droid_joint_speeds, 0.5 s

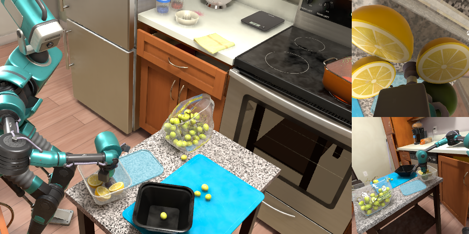R joints 135 67 -116 100 -87 75 -47, 429 -292 788, 0 0 -100, -98 21 0, 0. Torso joints 320. Camera 697 -1186 1817, -6 79 -61, 99 13 8

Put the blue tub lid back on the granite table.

[-0.01, -0.33, -0.03, -0.16, 0.10, -0.06, 1.21, 1.00, 0.000]
